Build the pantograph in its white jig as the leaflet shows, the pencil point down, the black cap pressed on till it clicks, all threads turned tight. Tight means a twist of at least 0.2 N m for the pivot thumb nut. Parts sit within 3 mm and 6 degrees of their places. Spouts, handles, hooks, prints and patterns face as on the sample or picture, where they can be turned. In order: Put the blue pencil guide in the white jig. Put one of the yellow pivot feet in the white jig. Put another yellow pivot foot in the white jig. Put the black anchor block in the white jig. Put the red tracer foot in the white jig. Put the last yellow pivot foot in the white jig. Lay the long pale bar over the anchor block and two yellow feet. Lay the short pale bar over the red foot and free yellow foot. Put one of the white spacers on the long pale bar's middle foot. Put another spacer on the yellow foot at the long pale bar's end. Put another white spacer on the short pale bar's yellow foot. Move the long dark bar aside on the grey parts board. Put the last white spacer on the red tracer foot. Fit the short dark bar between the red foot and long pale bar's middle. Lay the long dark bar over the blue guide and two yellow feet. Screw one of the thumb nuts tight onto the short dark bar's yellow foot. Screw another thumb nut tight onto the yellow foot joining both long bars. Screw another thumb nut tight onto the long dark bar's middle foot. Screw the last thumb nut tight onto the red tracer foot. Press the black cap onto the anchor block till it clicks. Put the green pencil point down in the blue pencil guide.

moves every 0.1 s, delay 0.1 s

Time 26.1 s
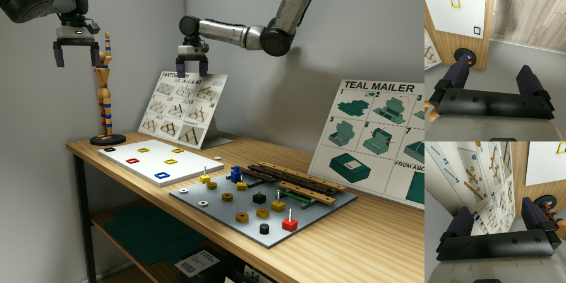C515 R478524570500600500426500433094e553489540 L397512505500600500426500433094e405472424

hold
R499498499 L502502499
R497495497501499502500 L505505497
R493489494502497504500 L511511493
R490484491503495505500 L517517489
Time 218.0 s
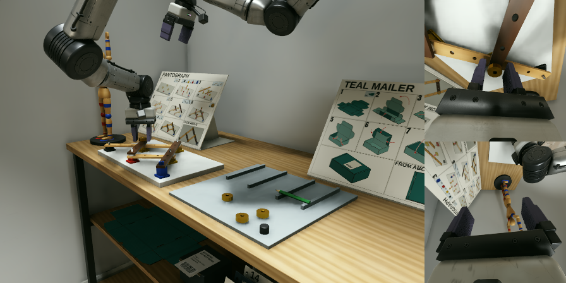C515 R465491547465593513452494413094e552474511 L438574522500600500402500482035e419501447

L500500500500441500500
L500500500500441500500
L500500500500441501500
L501500500500441501500
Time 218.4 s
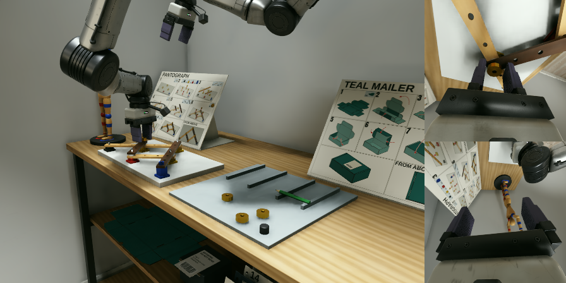C515 R465491547465593513452494413094e552474511 L438574522500600499451500413035e430508443

L501500500501441500500
L500500500501441500500
L500500500500441501500
L500500500500441501500
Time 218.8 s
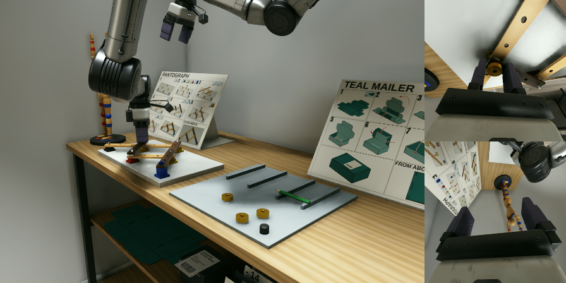C515 R465491547465593513452494413094e552474511 L438574522500600500537500407035e444514442

L501500501500441500500
L500500501500443500500e536504508
L500500501500450501500
L500500500500462501465
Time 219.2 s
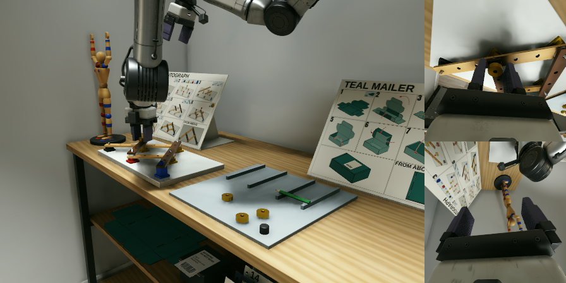C515 R465491547465593513452494413094e552474511 L438574522500600500595500467035e461518444

L501500500500479500500
L500499501500493500500
hold
hold
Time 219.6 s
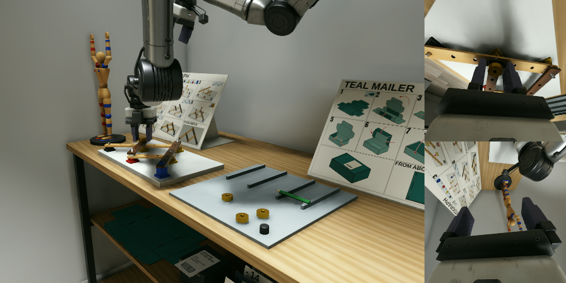C515 R465491547465593513452494413094e552474511 L438574522500600500600500494031e468518447

hold
hold
hold
L500501500500521500500
L500501500500543500500e470499491
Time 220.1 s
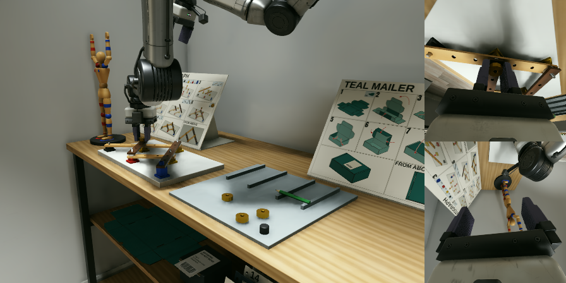C515 R465491547465593513452494413094e552474511 L438574522500600500600500494024e468518447

L499501500500554500500
L500501500500558500500
L500501500500560500500
L500501499500561500500e459490497
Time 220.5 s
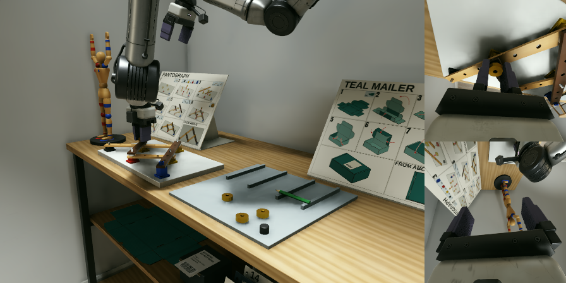C515 R465491547465593513452494413094e552474511 L438574522500600500570500429024e454517443

L500501499500560500500
L500501499499559500500
L500501499499559500500
L500501499499560500500
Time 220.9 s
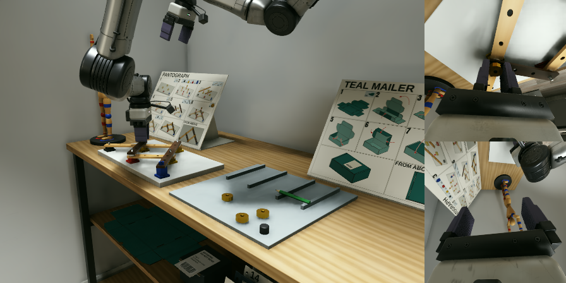C515 R465491547465593513452494413094e552474511 L438574522500600501488501401024e438512442

L500501499499560500500
L500501499499559500500
L500501498500560500500
L500501498500560501500
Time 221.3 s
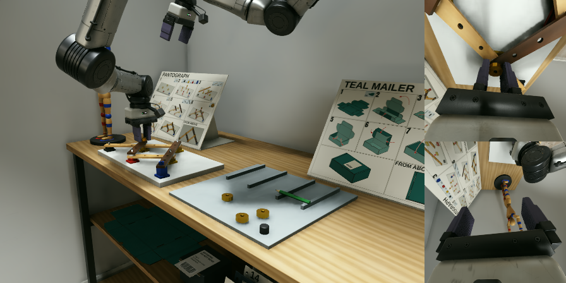C515 R465491547465593513452494413094e552474511 L438574523500600500416500446024e426506445

L500501498499560501500
L500501499499560501500
L499501498499560500500
L499501498499559500500
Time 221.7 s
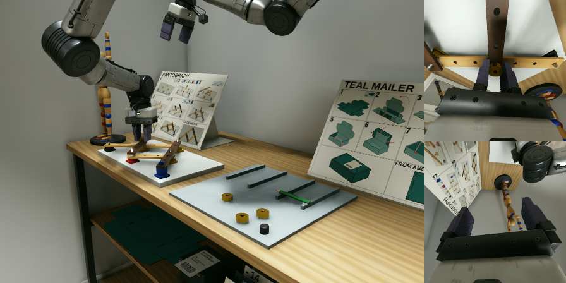C515 R465491547465593513452494413094e552474511 L438574522500600500405500532024e416499449

L499502499500559501500
L499502499500560501500
L499501499500560501500
L499502499500560501500
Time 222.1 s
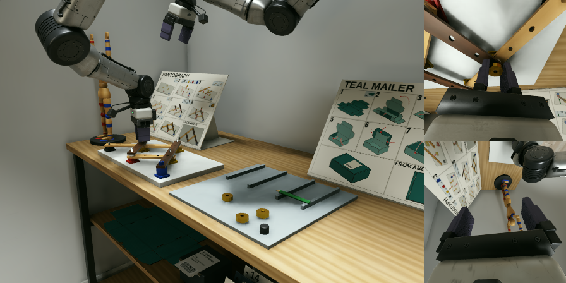C515 R465491547465593513452494413094e552474511 L438574522501600500465500594024e410492454

L499502499500560501500
L499502499500559500500
L499502500500559500500
L499502500500560501500
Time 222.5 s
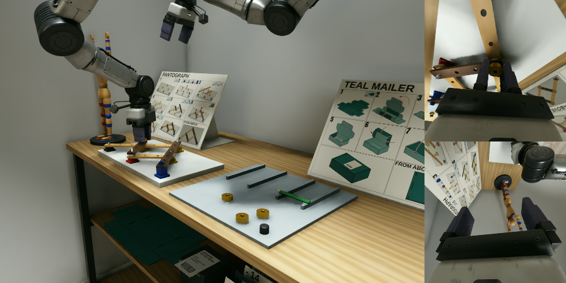C515 R465491547465593513452494413094e552474511 L438574522500600500550500586024e406487459

L499502500500560500500
L499502500500559500500
L499502500500557500500
L500502500500550500500
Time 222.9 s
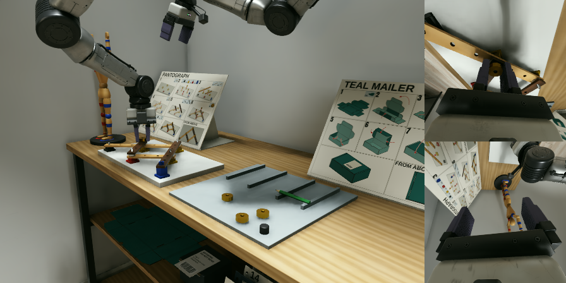C515 R465491547465593513452494413094e552474511 L438574522500600500599500516024e404482464

L500502500500531500500
hold
hold
hold
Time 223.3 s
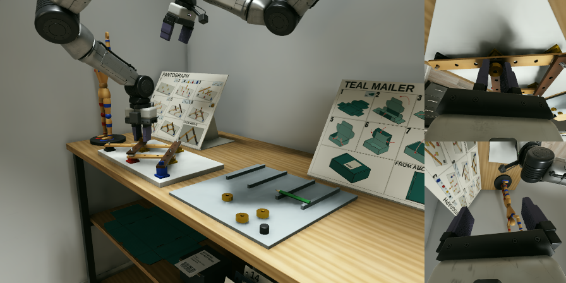C515 R465491547465593513452494413094e552474511 L438574522500600500595500469024e403480466

L500502500500501500511
hold
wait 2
L500501500
hold
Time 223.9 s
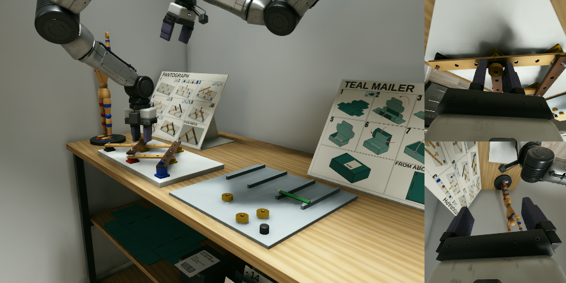C515 R465491547465593513452494413094e552474511 L438575522500600499595500469035e403480466

L500499501500488500500
L500499500500467500500
L501500500500453500500
L501500500500449501500
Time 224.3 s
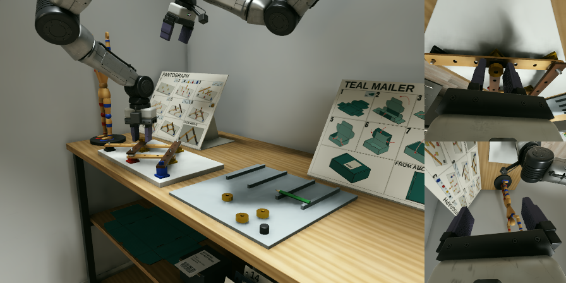C515 R465491547465593513452494413094e552474511 L438574522500600499600500490035e404481465

L500500500500459501465
L500499500501479500500
hold
L500500500500500500500
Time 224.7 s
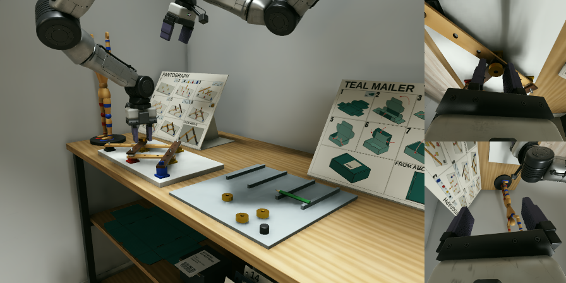C515 R465491547465593513452494413094e552474511 L438574522500600500589500545035e405484462

hold
hold
hold
hold
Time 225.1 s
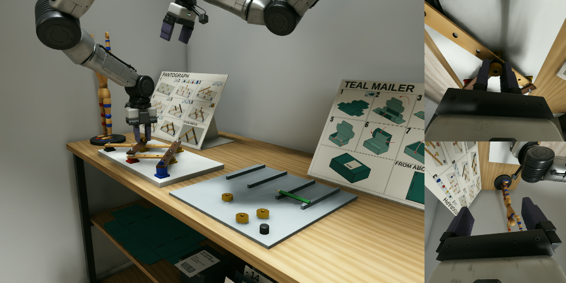C515 R465491547465593513452494413094e552474511 L438574522500600500589500545024e405484462

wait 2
L499501500500514500500
L499501500500528500500
L499501500500534500500
L499501500500533500500
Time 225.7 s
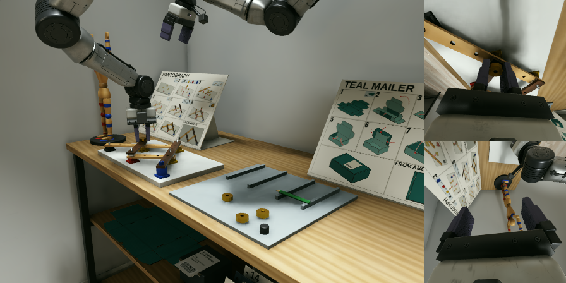C515 R465491547465593513452494413094e552474511 L438574522500600500598500522024e404483463

L499501499500522500500
hold
hold
hold
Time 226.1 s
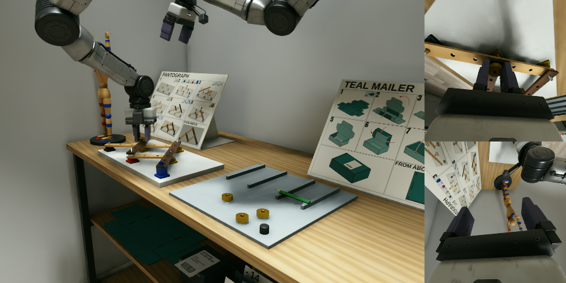C515 R465491547465593513452494413094e552474511 L438574522500600500600500499025e404481464

L499501499500503501511
hold
L499501499500502500500
L500501500
hold
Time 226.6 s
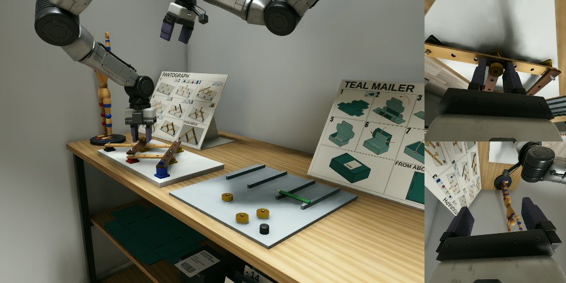C515 R465491547465593513452494413094e552474511 L438575522500600500600500497036e404481464

hold
hold
L500497500
L501493500
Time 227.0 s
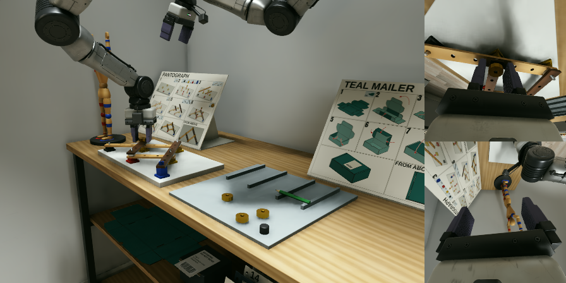C515 R465491547465593513452494413094e552474511 L438575522500600500600500496036e404481464

L501487499500499500500
L503483496500497500500
L508482488500493500500
L514484479500487500500
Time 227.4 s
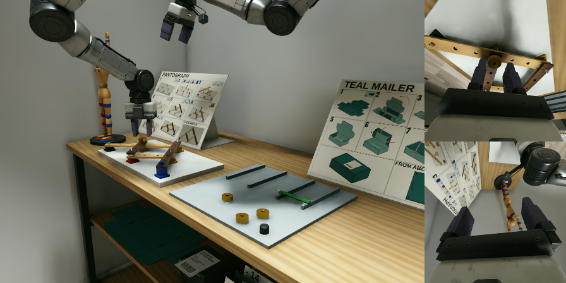C515 R465491547465593513452494413094e552474511 L439569521500600500600500500036e401479463

L522490468499481500500
L528495459499476500500
L534500452500471500500
L536503448500468500500
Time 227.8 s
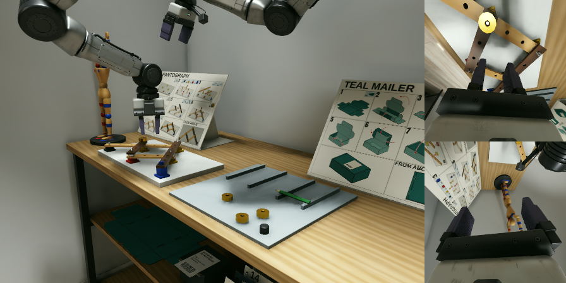C515 R465491547465593513452494413094e552474511 L449564506500600500595500530036e399479457

L537505446500467500500
L537505447500467500500
L537505447500467500500
L537505447500467500500
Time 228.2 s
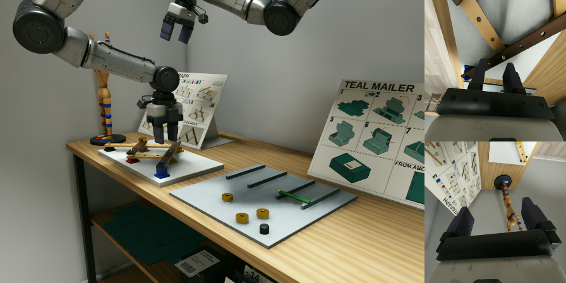C515 R465491547465593513452494413094e552474511 L466566484500600500570500571036e402487445

L536504447500467500500
L536504447500468500500
L537504447500467500500
L537504447500467500500e531519449
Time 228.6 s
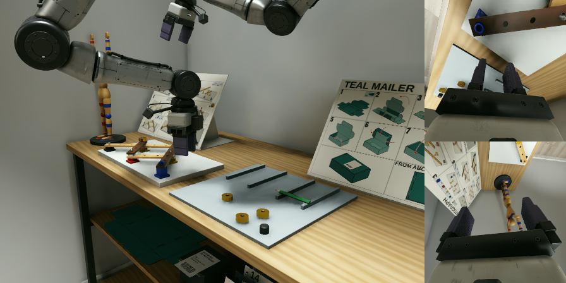C515 R465491547465593513452494413094e552474511 L483568461500600500529500596036e411496429

L536505447500468500500
L536505447500468500500
L533506453500471500500
L528508459500475500500
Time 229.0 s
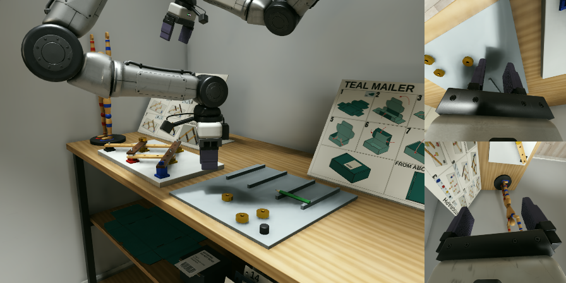C515 R465491547465593513452494413094e552474511 L499570439500600500481500598036e426503408

L521508469500481500500
L515508478500486500500
L508507488500492499500
L503505495
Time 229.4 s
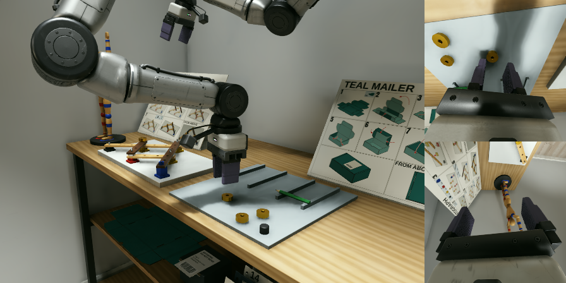C515 R465491547465593513452494413094e552474511 L508574427500600500456500590036e438503394

L500503499
L500501500500500500500
hold
hold
hold
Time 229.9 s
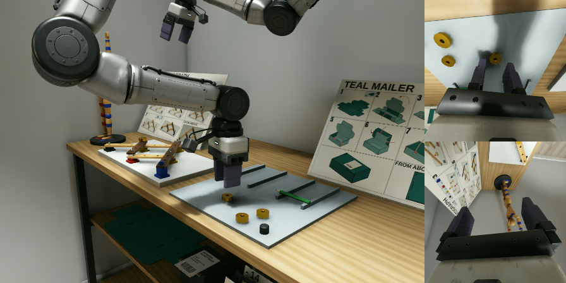C515 R465491547465593513452494413094e552474511 L508575426500600500455500589036e438503393

L500503501
L501508501
L501513501
L501517500
L500518500
